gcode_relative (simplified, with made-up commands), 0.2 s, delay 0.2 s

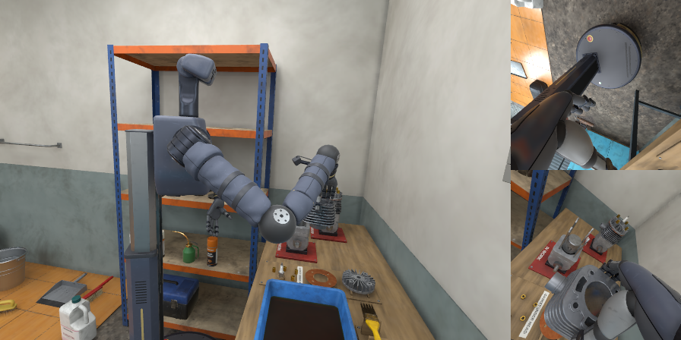R 539 -140 319, 0 -1 -100, 48 87 -1, 96, tips 19 -10 123, 21 114 119, 4 112 124, -13 112 119, -29 105 102. L 200 149 119, 26 -88 -41, 57 -20 80, 96, tips 15 12 123, 21 -106 124, 4 -106 125, -13 -107 122, -28 -104 102. Base. Camera 116 -969 602, 20 96 -18, 98 -19 5

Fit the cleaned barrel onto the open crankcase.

T1 G91 G1 X15.7 Y28.4 Z11.8 A-0.4 B0.3 C2.7 S93.5
